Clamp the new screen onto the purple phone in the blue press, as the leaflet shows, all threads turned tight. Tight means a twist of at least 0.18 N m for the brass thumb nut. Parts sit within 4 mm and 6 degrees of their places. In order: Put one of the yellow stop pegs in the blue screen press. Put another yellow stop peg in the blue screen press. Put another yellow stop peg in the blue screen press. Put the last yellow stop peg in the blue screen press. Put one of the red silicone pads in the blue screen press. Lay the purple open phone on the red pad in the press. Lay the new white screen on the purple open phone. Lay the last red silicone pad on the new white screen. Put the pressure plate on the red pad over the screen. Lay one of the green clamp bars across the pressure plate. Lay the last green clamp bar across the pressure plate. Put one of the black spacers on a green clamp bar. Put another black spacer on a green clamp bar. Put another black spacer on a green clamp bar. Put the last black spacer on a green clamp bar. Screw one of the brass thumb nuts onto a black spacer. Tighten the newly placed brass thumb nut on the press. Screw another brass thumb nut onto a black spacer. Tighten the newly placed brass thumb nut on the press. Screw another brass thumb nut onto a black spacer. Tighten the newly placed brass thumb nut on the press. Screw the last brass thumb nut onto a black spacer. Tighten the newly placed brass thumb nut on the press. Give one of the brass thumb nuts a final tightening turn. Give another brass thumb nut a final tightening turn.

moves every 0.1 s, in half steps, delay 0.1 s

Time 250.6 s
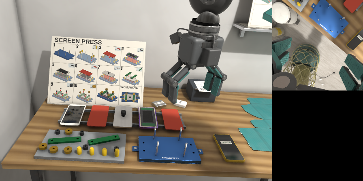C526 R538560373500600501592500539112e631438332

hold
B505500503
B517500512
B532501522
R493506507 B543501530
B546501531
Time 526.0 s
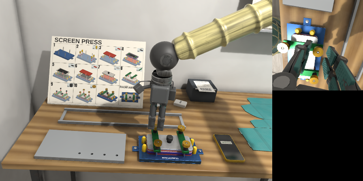C526 R526605411500600500515500599036e633496405

R532454469500430500500e553496489
R541470462500416500500e559502490
R546484457500408500500e558512492
R548494455498406500500e558518494
R548504455498406500500e554522493
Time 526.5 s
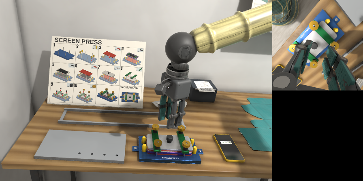C526 R536597402500600501446499584036e647496402

R546514457498406500500e550526494
R541524462500410500500e541530497
R534538467500416500500e532530501
R522542477498440500500e517526505
R510538488498472500500e503520507
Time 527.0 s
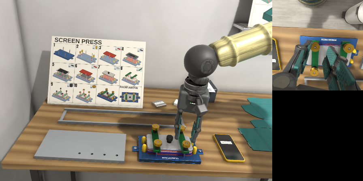C526 R547603392500600501402499518036e659503401

R503526496e497512506
R500516498
hold
hold
R500500500500500500474
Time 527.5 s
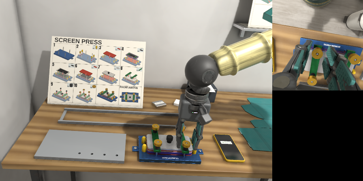C526 R548609391500600500401500512036e659507402

hold
hold
hold
hold
R498500500500518500500
R498500500500544500500
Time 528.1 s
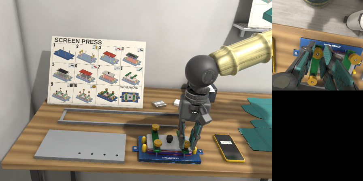C526 R548609391500600500401500512021e659507402

R498500500500560500500e496498499
R498500500500566498500
R498500500500568498500e498492500
R498500500500566500500
R498500500500566500500e498496500
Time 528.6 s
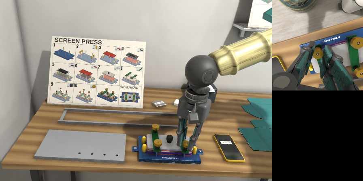C526 R548609391500600500420500559021e658505402

R498498500500566500500
R498498500500566498500e496494499
R498498500500568498500
R498498500500568500500
R498498500502566500500e496496499
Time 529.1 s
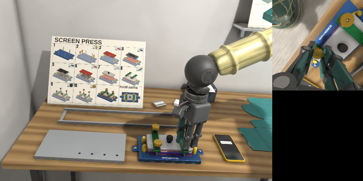C526 R548609391500600500469500595021e657503401

R498498500502556500500
R498498500500540500500
R498500500500492500500
hold
hold
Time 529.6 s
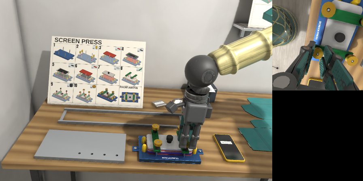C526 R548609391500600500502500600022e657502401

hold
hold
R500500500500500500515
hold
hold
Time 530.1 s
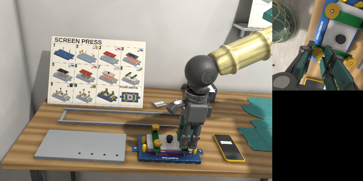C526 R548609391500600500499500600033e657502401

hold
R498496498
R498486498e509498497
R500468500e509496493
R500440498e519480485
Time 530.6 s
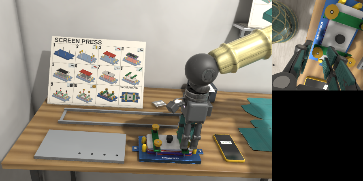C526 R548607391500600500499500600036e657501401

R499416492500500500534e522464477
R499408471e518464477
R498412449
R501428433
R500446427
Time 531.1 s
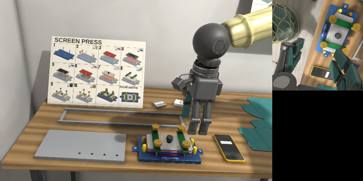C526 R548585384500600501499499600070e662493395

R501462433e494472487
R501472445e493482491
R500482464e495488495
R500488478e494492497
R498494489
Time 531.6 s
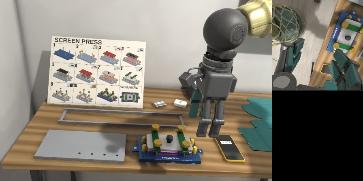C526 R548577369500600501499499600070e661486392

hold
hold
hold
hold
hold
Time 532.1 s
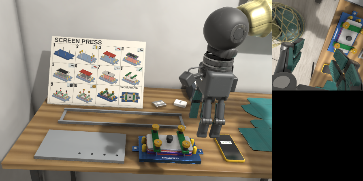C526 R548576369500600500499500600070e661485392

hold
hold
hold
hold
hold
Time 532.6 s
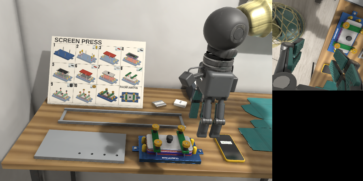C526 R548576369500600500499500600070e661485392

done
